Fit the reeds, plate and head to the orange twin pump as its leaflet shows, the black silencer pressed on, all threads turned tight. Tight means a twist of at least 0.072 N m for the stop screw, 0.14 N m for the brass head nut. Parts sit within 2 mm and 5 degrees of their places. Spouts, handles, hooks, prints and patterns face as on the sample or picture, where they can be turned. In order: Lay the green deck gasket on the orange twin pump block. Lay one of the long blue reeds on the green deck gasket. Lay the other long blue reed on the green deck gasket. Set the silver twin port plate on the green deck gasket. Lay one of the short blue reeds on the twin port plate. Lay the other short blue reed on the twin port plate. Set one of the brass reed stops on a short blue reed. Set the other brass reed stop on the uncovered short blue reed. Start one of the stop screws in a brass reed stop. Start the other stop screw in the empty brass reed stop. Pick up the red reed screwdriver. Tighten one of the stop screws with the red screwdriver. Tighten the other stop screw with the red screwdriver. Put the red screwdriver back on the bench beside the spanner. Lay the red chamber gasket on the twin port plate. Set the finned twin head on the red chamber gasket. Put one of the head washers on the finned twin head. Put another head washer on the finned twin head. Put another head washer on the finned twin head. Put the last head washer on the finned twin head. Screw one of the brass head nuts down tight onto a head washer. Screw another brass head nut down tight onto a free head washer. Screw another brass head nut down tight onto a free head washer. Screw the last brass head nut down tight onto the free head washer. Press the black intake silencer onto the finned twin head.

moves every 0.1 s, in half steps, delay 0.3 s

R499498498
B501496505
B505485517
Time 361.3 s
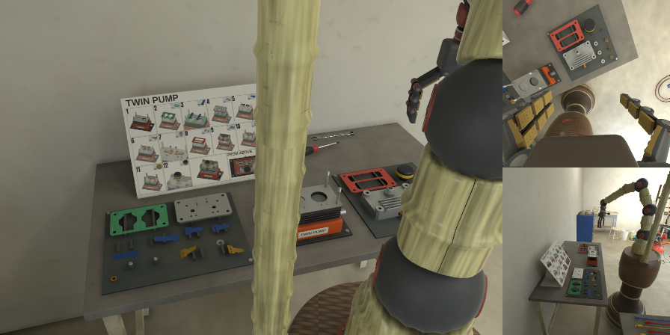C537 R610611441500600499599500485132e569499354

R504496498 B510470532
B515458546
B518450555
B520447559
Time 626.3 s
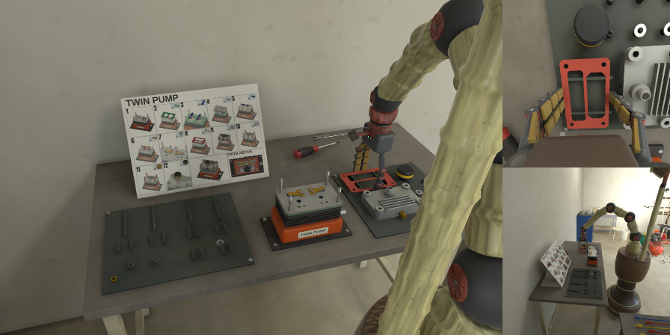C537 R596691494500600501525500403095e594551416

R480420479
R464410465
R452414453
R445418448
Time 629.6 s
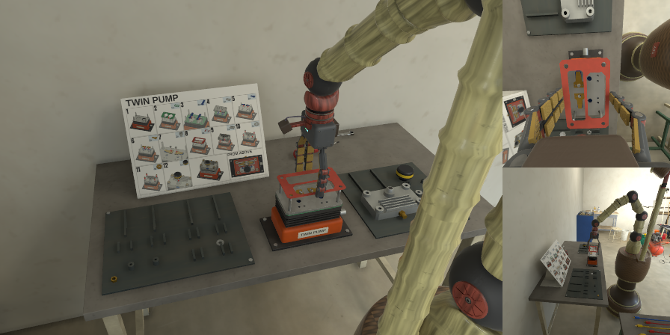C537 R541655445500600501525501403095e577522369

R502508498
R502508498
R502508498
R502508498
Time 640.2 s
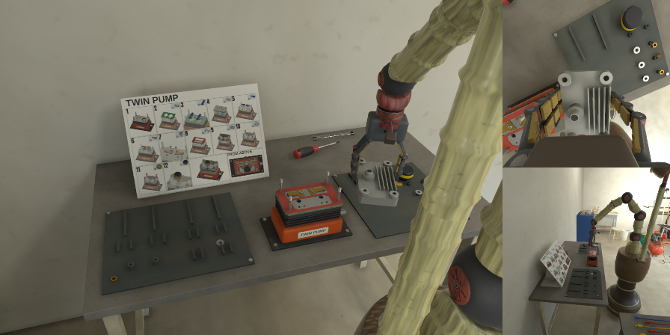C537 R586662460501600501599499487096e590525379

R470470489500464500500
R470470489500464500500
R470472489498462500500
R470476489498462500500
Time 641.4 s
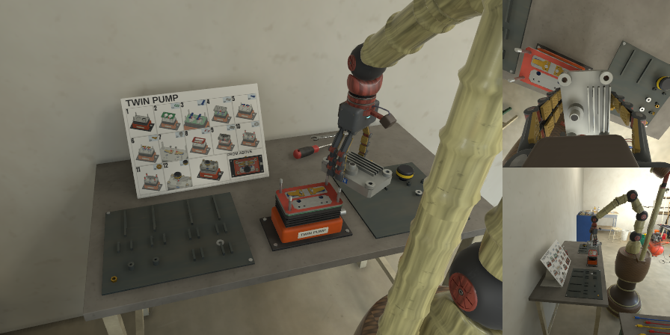C537 R564650453500600500573500568096e585521369

R465486488500462498500
R465488488498462500500
R465488488498462500500
R465488486500464500500
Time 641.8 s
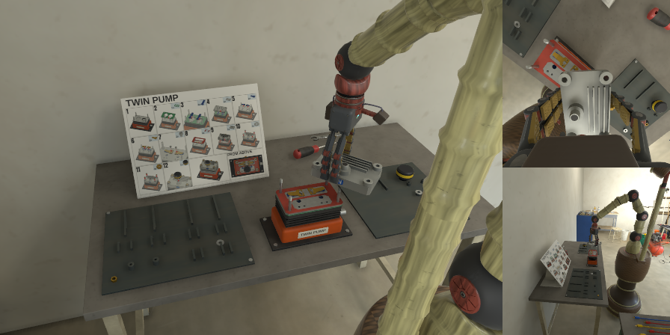C537 R558648451500600501554499584096e583520366

R465490486500464500500
R465490484500462500500
R465490486500462498500
R465490486500464498500
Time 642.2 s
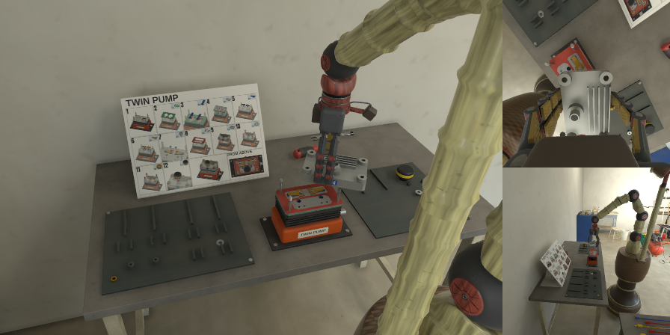C537 R549647448500600501528499596096e581520366

R465490488500464500500
R468494489500462500500
R472498489500464500500
R482508491500480500500
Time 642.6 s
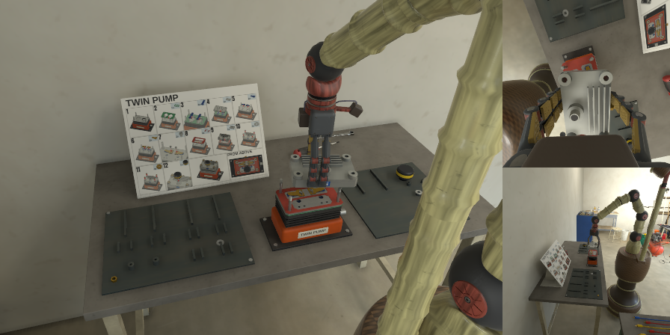C537 R540647445501600500496500600096e579520365

R491512493500494500500
R499508496
hold
hold
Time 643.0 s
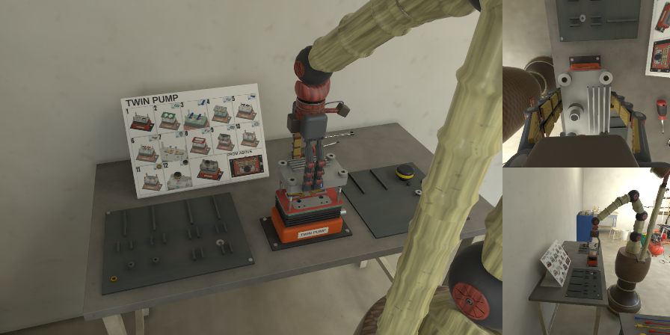C537 R535648444500600500476500597096e576521366

hold
R502490498502500498500
R502492500
R502494500
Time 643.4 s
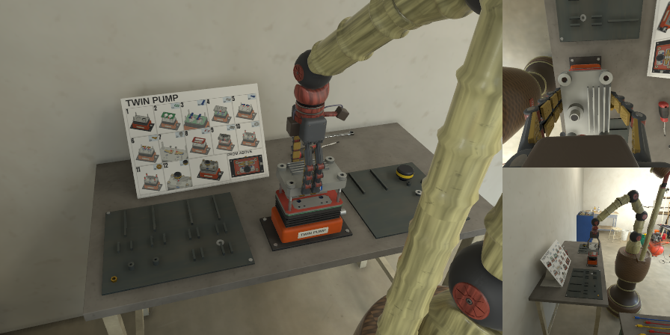C537 R534651443500600500475500597096e576521367

R504498501
R504500501
R504502499
R504502497
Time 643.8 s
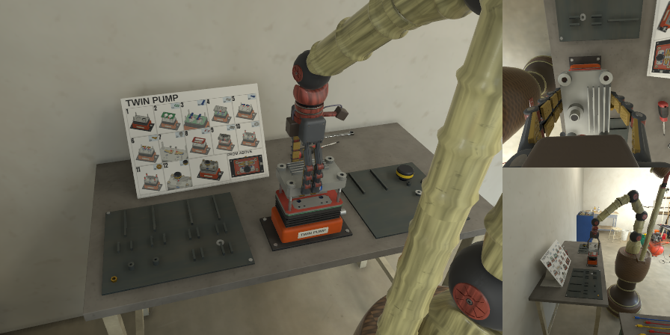C537 R534651443500600501475500597096e576521367

R504502497
R502502498
R502504498
R502504498
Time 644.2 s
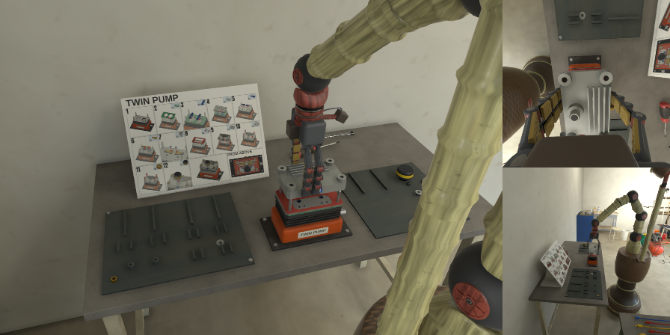C537 R535653444500600501475500597096e575522368

R502502500
R504502499
R504502499
R502502498
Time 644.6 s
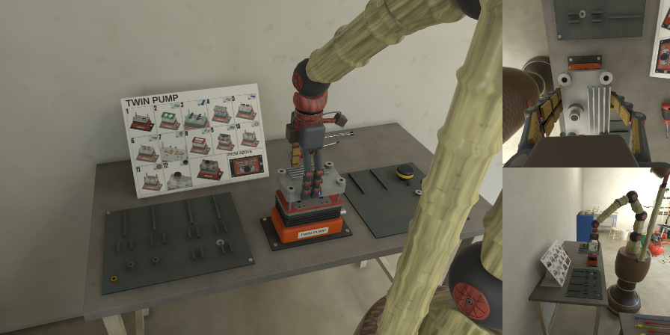C537 R534655444500600500475500597096e574522369

R502502500
R502502500
R502502500
R502502498
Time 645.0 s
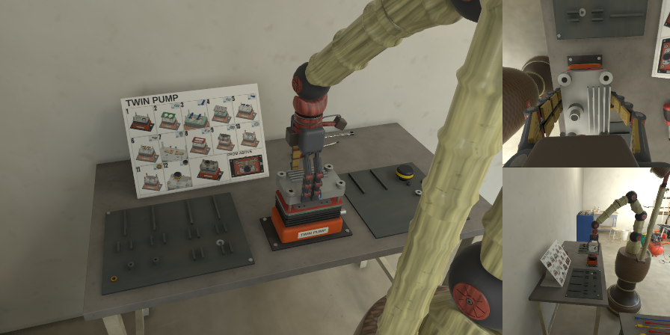C537 R534657444501600500475500597096e574523370

R502502500
R502504500
R502504500
R502504500
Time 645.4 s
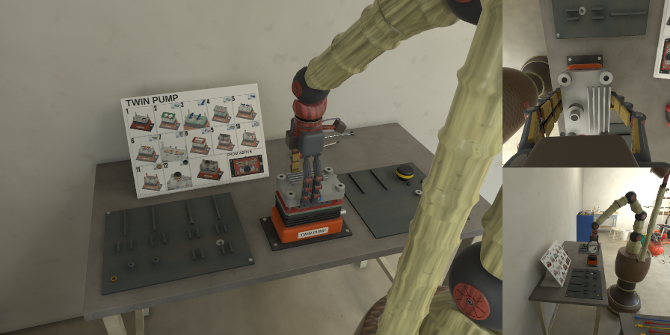C537 R535660444500600500475500597096e573524371

R502502500
R502502500
R502504500
R502504500
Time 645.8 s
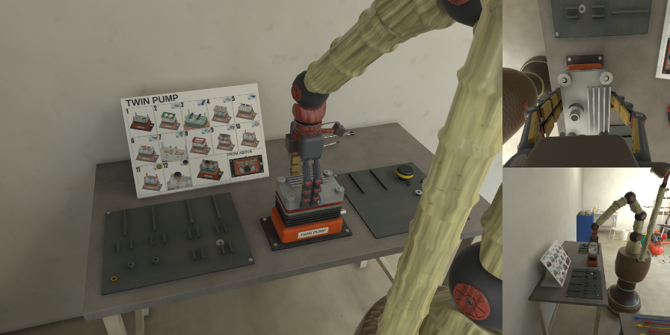C537 R535662444501600500475500597096e573525373

R502502500
R502500500
R502492500500500500500
hold
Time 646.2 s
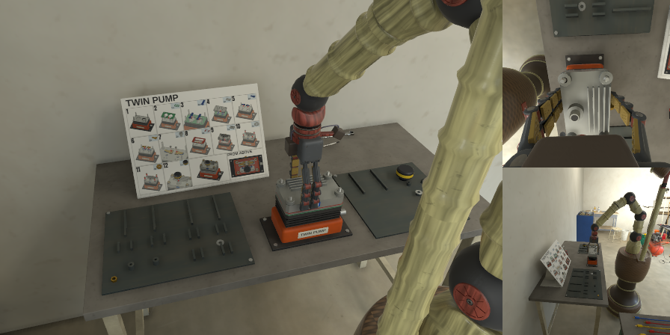C537 R535664444501600500475500597096e572525374

hold
hold
hold
hold
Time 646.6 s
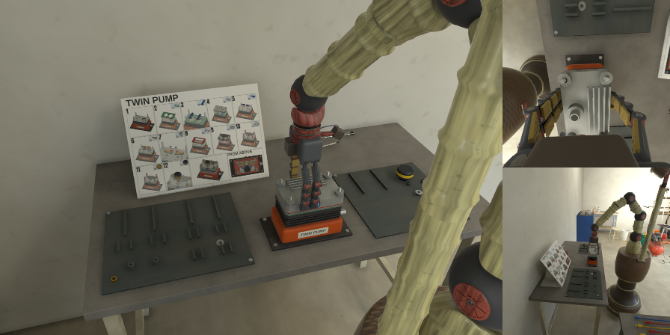C537 R535664444501600500475500597096e572525374

R502492498
hold
hold
hold
R502496498500500500510
hold
R504496499500500502500
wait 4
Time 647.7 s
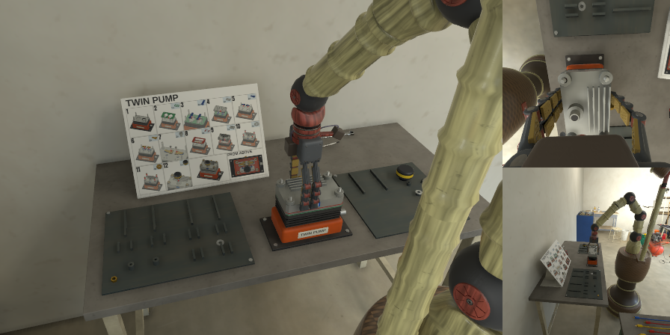C537 R535664444501600500475500597096e572525374

hold
hold
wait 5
R504496497
hold
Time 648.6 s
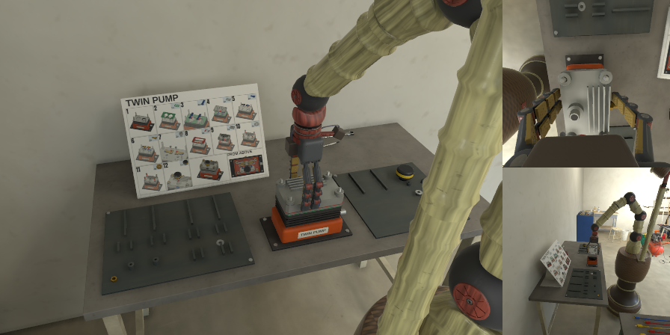C537 R535664444501600500475500597106e572525374

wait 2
R502484498
R504466499
R512438502
R527424504500502500460
R559438512500512500460
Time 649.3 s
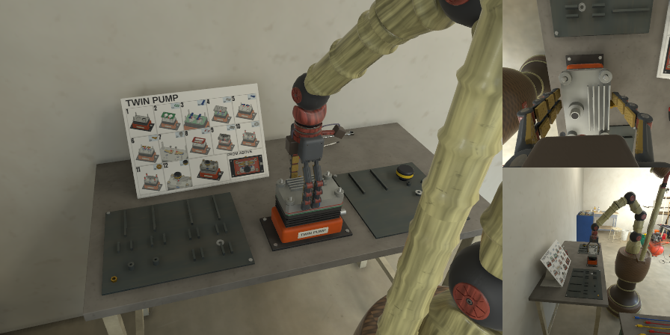C537 R535662444501600501475500597106e572525373

R590468519500522500460
R608492525498524500500
R610504526500524500500
R608514525500524498500
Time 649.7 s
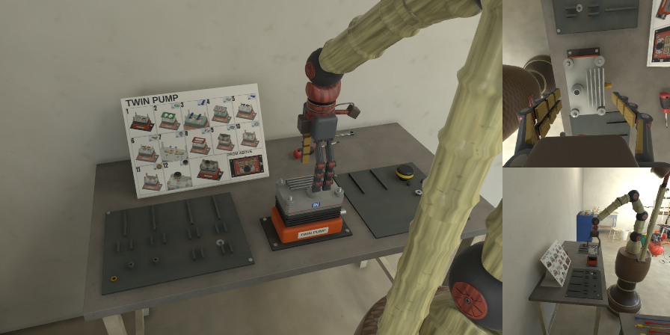C537 R544649446500600501481499598106e578521367

R605522523502524498460
R605530523502524498460
R605536523500524498460
R603542523500524498460
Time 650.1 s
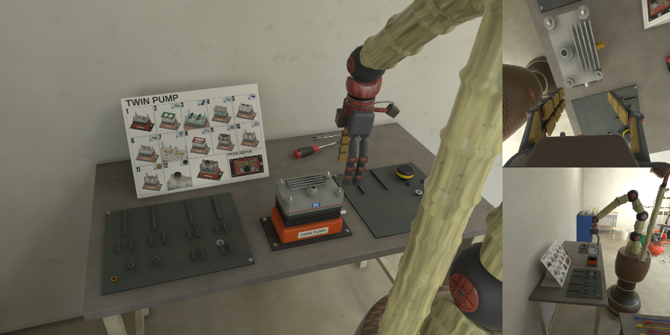C537 R567651451499600500499500600088e585520368

R601544524502522498463
R601544522502522498500
R601544520500524498500
R599546522500524498500
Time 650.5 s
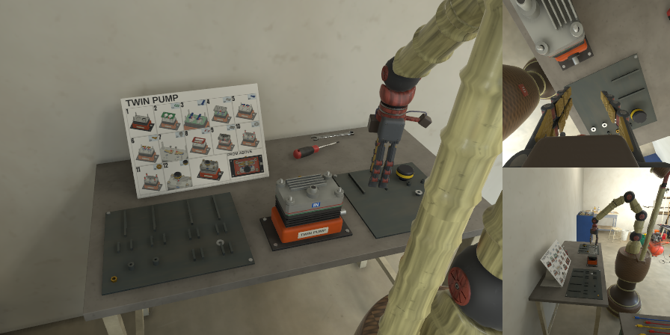C537 R588659457499600500517501599060e590523375

R599546522500524498500
R599544522502524498500
R597544522502522498500
R586546518502520498500
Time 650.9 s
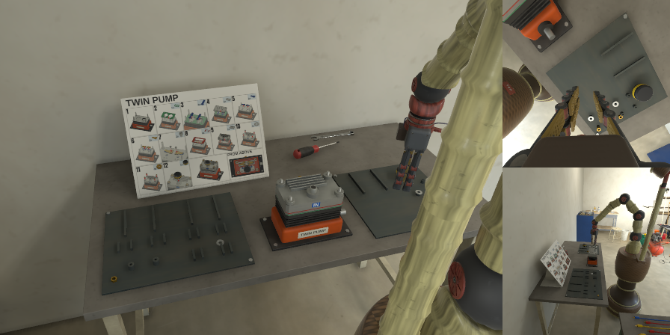C537 R610669462499600499533501594028e598528384

R569544515502518498500
R540538508
R514530502
R500518498500500498500
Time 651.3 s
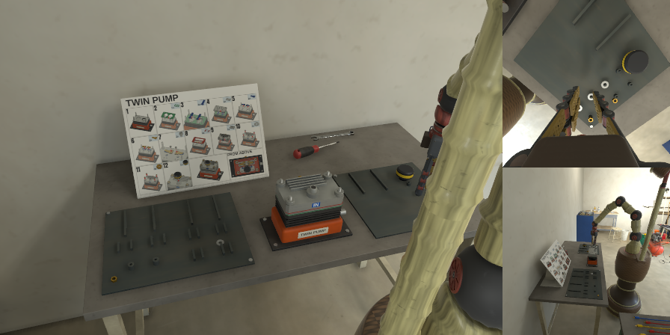C537 R629679466498600499548501588029e608535394

hold
hold
hold
hold
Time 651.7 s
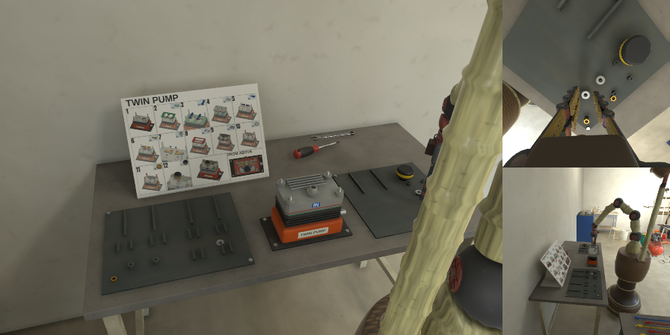C537 R633685467499600499550501586029e611539398

hold
R496498499
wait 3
R497504496
R497514494
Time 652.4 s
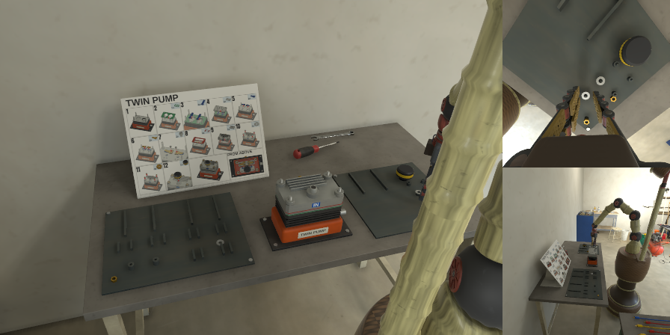C537 R633685467499600499550501586029e611540399

R497518494
R497516496
R500508498
R500500498
hold
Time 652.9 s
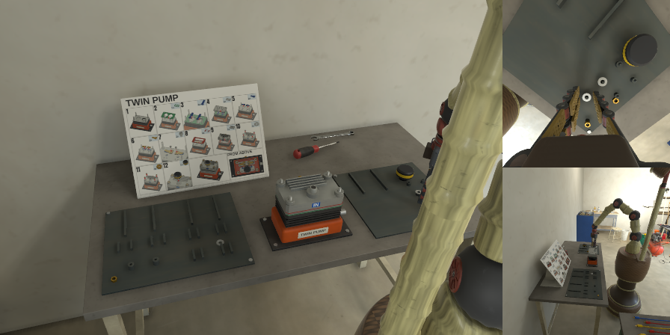C537 R632688467499600499550501586029e612541400

R498496498500502500487
hold
hold
hold
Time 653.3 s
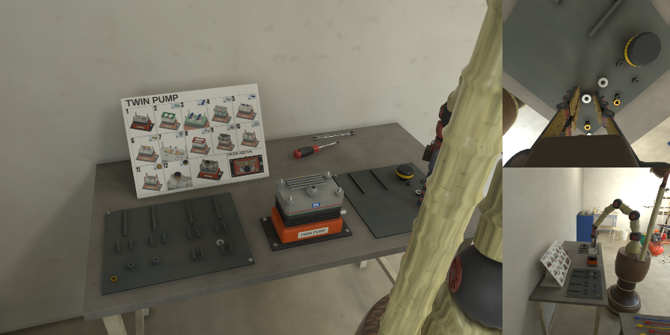C537 R632690467499600499550501586029e612542400

hold
hold
hold
hold
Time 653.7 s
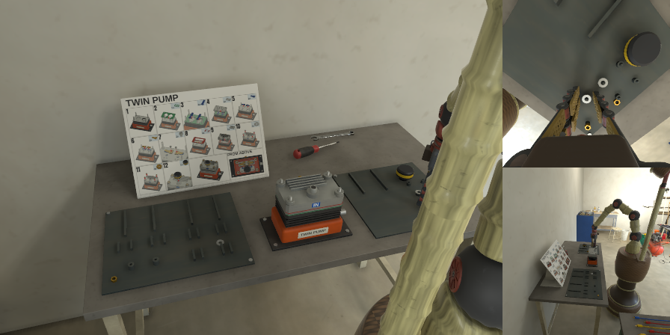C537 R632690467499600499551501586027e612542401

R500496498502500500494
hold
hold
hold
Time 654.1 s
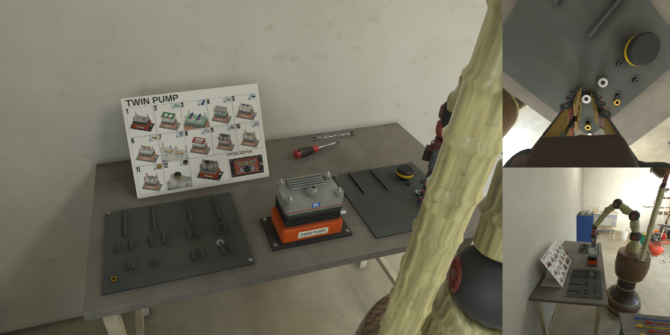C537 R632690467499600499551501586020e612542401

R497484496
R493468497500498500500
R477448494500494500500
R454436489500490498500
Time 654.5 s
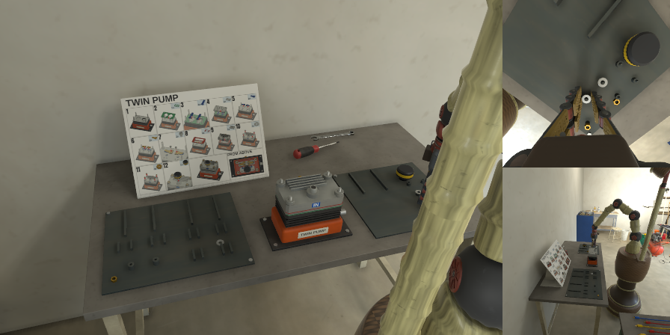C537 R632690467499600500551500586020e612542400

R429436488500484498500
R410448485498480500500
R402456484498478502500
R402458484498478502500
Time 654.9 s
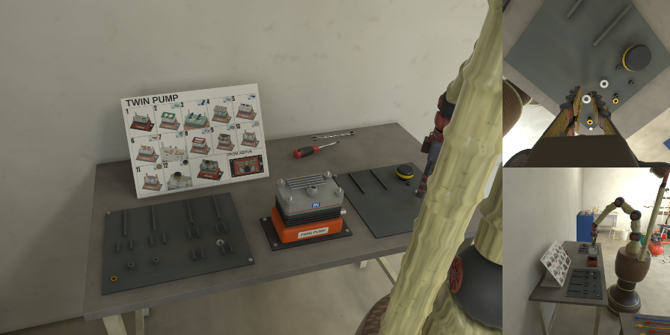C537 R628680466500600500547500588020e608536394

R402456482500476502500
R402456482500476502500
R402456482498478502500
R402456484498478502500
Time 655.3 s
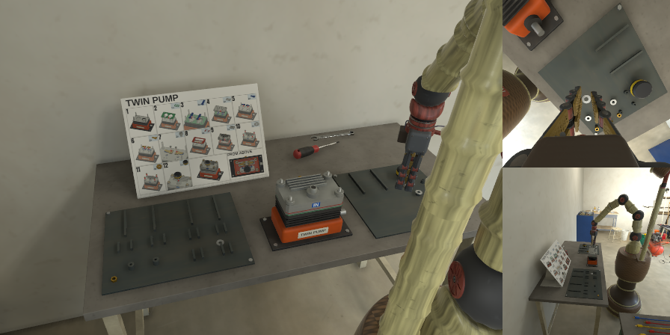C537 R607670463501600500533500594020e598529386

R402456484498478502500
R402458482500476502500
R402460482500476502500
R402462482498478502500
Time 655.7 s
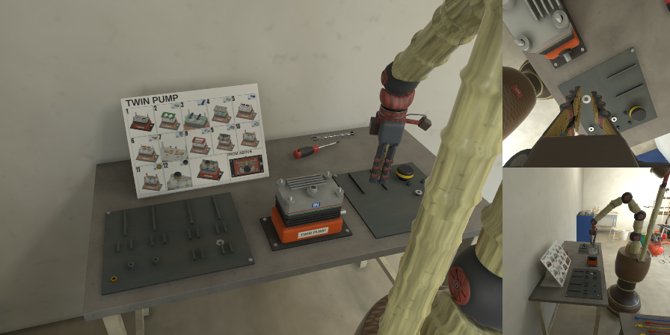C537 R586661460501600500517500599020e590525379

R400468482498478502500
R398474483498476502500
R398478483498476502500
R398482483498478502500
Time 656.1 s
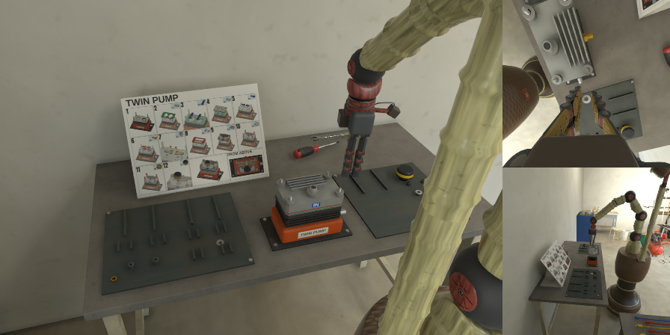C537 R567654456501600500501500600020e583522373

R396486483500478502500
R398490483500478502500
R408498483498480502500
R427506488498482502500
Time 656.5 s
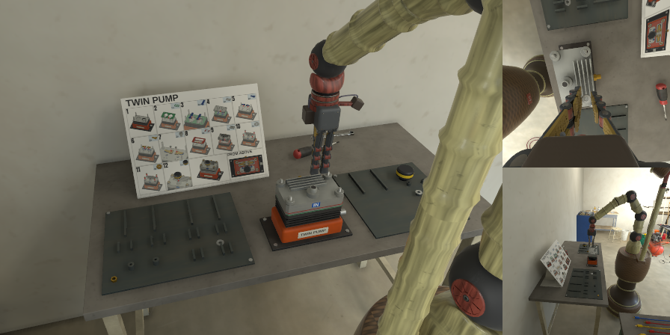C537 R545649453501600500484501599020e577522372

R458518493
R483522497
R498514498
R502502498
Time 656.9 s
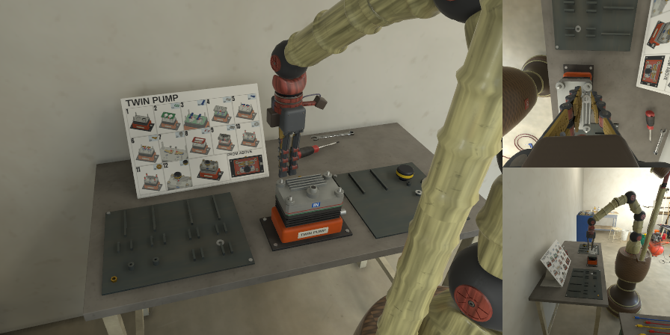C537 R524648449502600499469501595020e569524373

hold
hold
hold
hold
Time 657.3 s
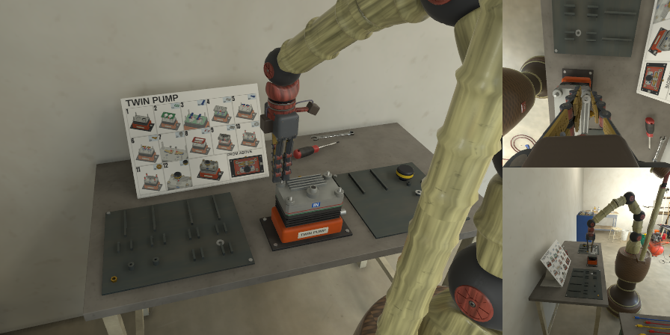C537 R520652449501600499467501594020e567525375

R504496499
R506496499
hold
hold
hold
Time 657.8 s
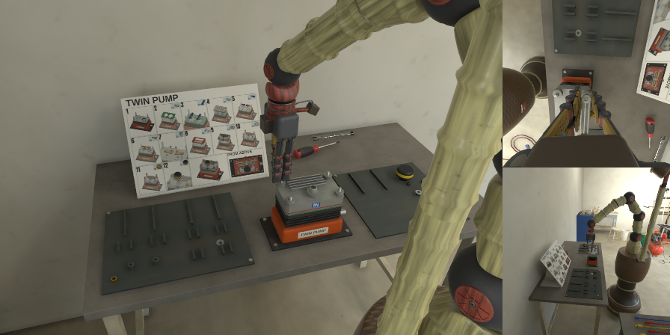C537 R520652449501600499467501594020e567525375

R502500500
R504502499
R504504499
R502506498
R502506498
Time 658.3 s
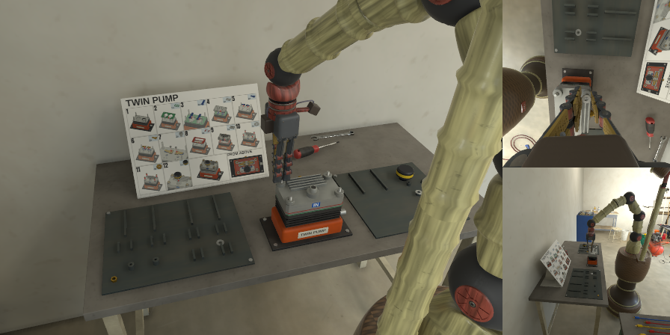C537 R520652449501600499467501594020e567525375

R502506498
R504506497
R504506497
R502506498
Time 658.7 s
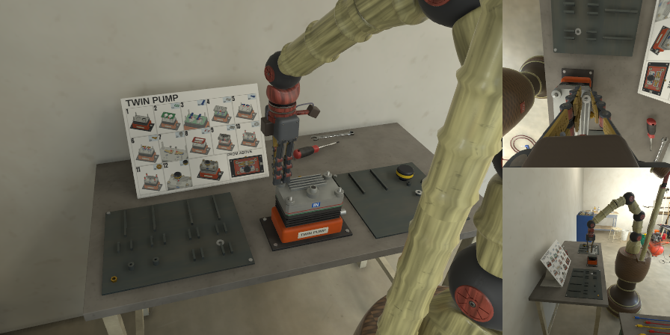C537 R520653449501600499467501594020e567526376

R502506500
R502504500
hold
R502496498
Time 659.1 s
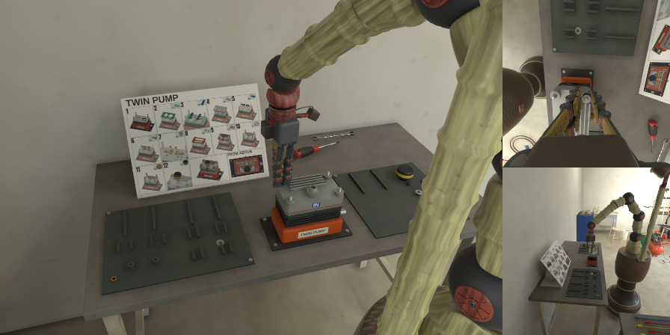C537 R520656449501600499467501594020e566526377

hold
hold
hold
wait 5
R504496497500498500511
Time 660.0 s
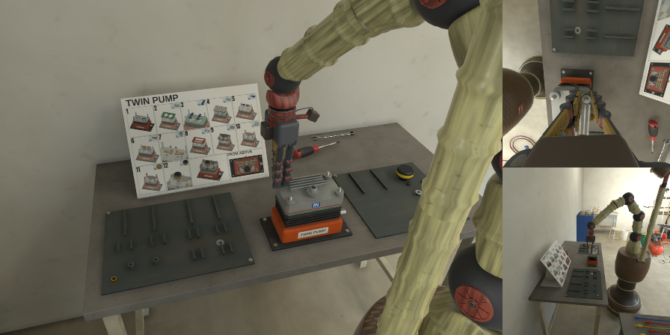C537 R520656449501600499467501594020e566526377

hold
hold
hold
hold
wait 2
